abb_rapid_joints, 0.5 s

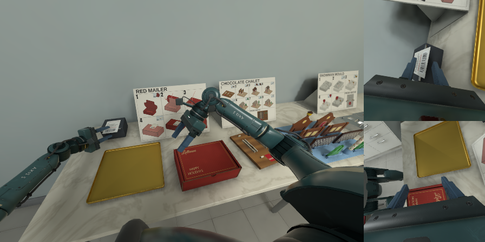R joints 51 43 -40 104 -82 89 -34, 435 -123 969, -10 64 -76, 98 -5 -17, 84. L joints 51 33 -53 57 -58 27 -150, 707 189 879, 72 -63 -29, -35 3 -94, 40. Torso joints 372. Base. Camera 112 -28 1315, 76 -26 -59, -33 -95 0
T_ROB_R: MoveAbsJ [51.0,43.1,-40.3,104.0,-81.7,89.4,-33.5], vmax, fine, tool0;
T_ROB_R: g_MoveTo 83.6;
T_ROB_L: MoveAbsJ [51.0,32.7,-52.6,56.9,-57.8,26.9,-149.7], vmax, fine, tool0;
T_ROB_L: g_MoveTo 40.0;
Set_torso [371.8];
Set_base [0.0,0.0,0.0];

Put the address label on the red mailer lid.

T_ROB_L: MoveAbsJ [51.1,32.3,-52.5,56.3,-57.8,26.9,-149.9], vmax, fine, tool0;
T_ROB_L: g_MoveTo 0.0;
Set_base [-0.1,-0.1,0.0];
